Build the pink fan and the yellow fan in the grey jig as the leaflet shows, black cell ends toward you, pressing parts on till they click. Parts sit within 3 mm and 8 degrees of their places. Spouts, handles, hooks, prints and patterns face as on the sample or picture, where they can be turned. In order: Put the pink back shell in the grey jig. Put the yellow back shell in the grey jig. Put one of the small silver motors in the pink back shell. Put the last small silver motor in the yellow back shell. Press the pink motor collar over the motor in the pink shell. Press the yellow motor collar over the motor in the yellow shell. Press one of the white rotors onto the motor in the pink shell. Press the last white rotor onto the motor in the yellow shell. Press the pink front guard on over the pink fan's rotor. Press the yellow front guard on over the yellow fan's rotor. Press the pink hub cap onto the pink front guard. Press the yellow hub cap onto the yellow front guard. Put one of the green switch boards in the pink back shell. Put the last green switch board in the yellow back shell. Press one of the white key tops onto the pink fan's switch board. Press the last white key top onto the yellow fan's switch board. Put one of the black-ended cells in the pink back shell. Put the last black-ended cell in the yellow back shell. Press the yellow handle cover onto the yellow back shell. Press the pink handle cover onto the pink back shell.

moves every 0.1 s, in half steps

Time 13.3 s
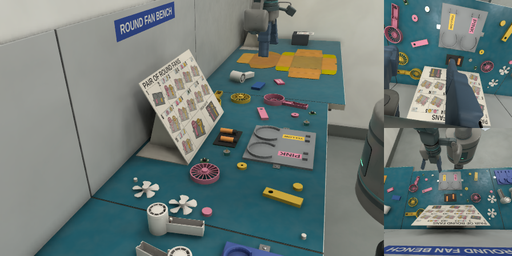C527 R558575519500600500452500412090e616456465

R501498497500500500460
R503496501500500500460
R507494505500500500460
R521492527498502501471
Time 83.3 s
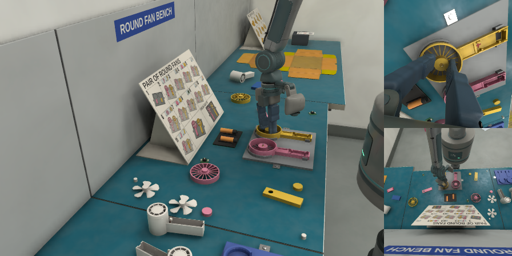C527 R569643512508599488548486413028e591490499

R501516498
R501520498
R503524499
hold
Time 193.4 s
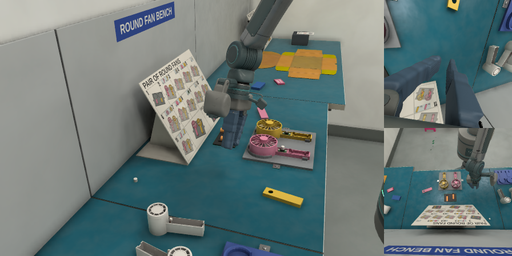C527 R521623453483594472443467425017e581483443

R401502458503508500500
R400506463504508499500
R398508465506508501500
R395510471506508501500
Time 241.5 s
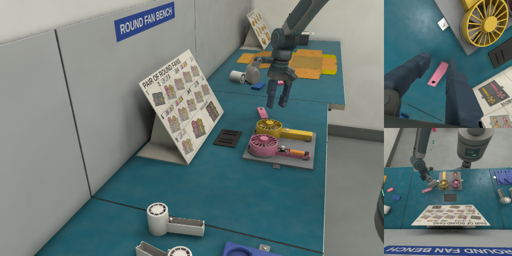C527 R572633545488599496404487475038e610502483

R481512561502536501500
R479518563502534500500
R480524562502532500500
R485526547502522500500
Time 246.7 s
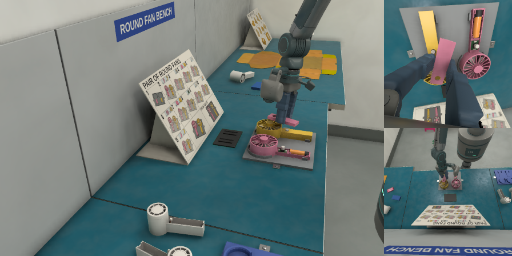C527 R574629502491599489436486424029e606484468

R514502407500464500500
R515506405497466500500
R514512406497466499500
R515518407497468499500
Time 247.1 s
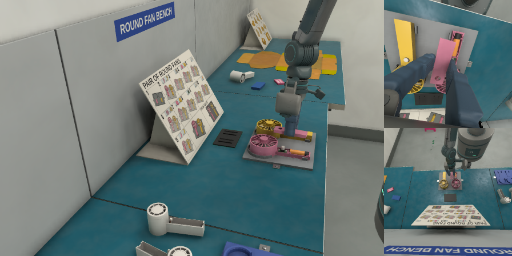C527 R577632483494599487457486411029e604480462

R513520424500474500500
R509518450500486500500
R505510474
hold
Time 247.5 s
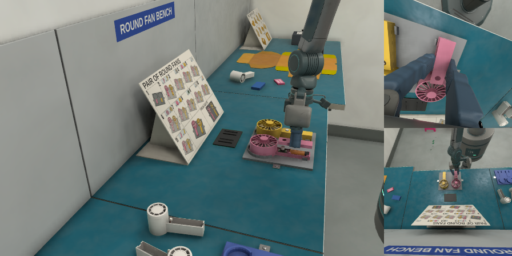C527 R578635474496599486465486407029e600480460

R501498496
R501498497
R501498497500498500500
R501498497
R501498497500500500500
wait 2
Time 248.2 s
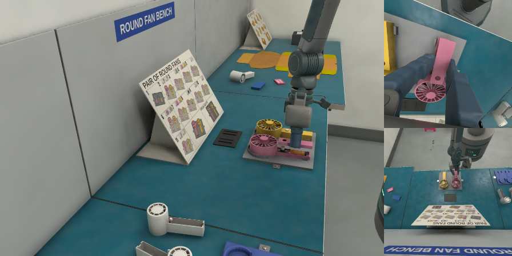C527 R578635474496599486466485407029e600480460

R502508499
R503518501502502499500
R501524502
R498522501
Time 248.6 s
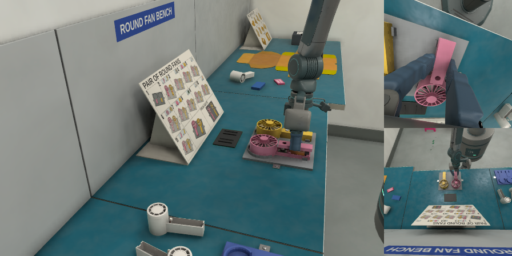C527 R578638474496599486465486407029e599483462

R497516499
R499510498
R499506498
R501506497
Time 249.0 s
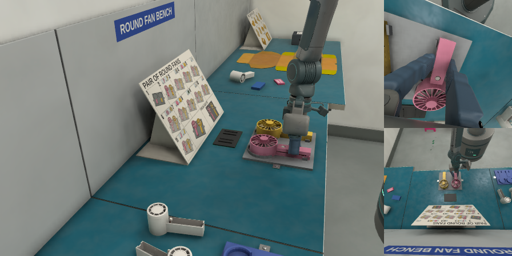C527 R578642475496599487465486407029e597485463

R501508497
R501510497
R501514497
R503518497
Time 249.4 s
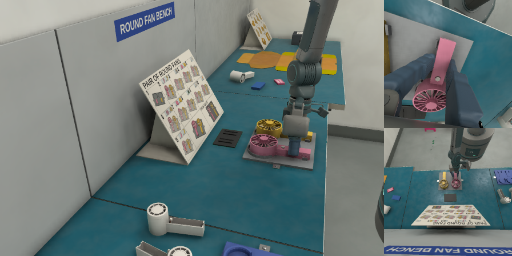C527 R578642475496599487465487407029e597486463

R502522495
R502526495
hold
hold
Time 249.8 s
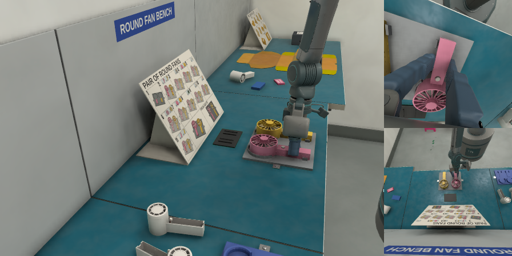C527 R578642475496599488465488407028e596486463

R501514497
R501502497
R501500497
hold
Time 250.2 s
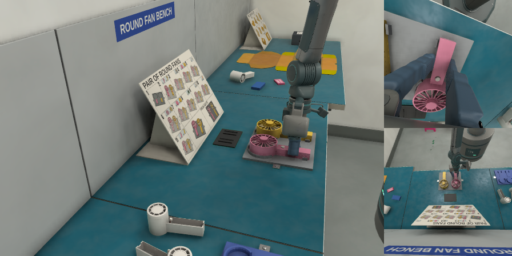C527 R578642475496599488465487407028e597486463

hold
R503500497498500501510
R503500497498500501505
hold
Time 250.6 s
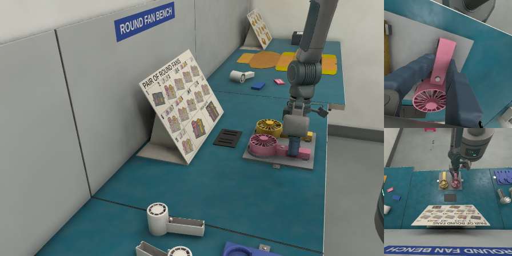C527 R578642475496599487465486407029e597486464

hold
R501496497
R501492497
R501478497
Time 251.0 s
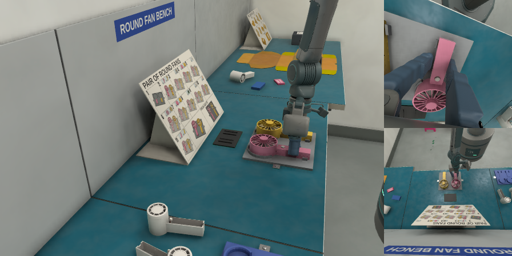C527 R578642475496599487465486407034e597486464

R500460496
R499438498
R498418501
R493416505500500500510
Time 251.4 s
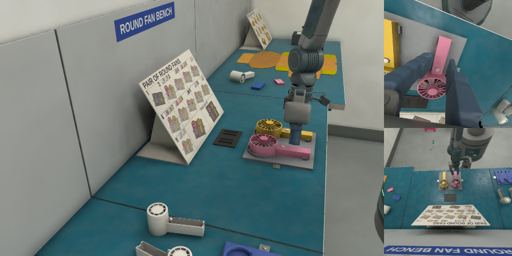C527 R578630475495599487465486407034e602477457

R487428511
R484454514499500498500
R487480511
R493496505
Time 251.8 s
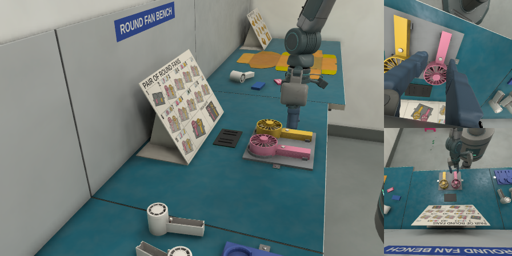C527 R575620478496599487465486407044e605471453

hold
hold
hold
hold
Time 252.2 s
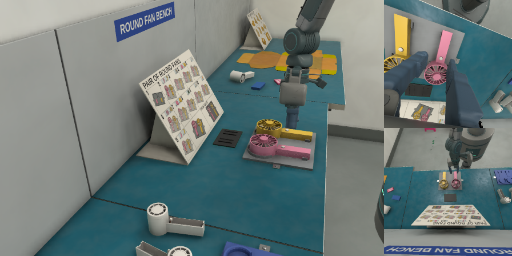C527 R575620478496599486465486407044e605471453

hold
hold
hold
hold
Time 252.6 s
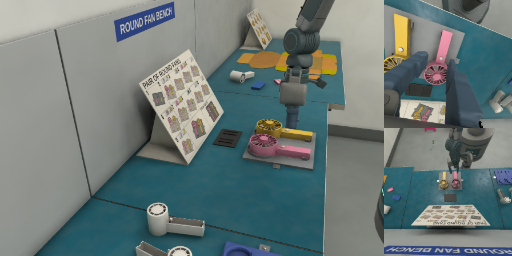C527 R575620478496599486465486407044e605471453

done
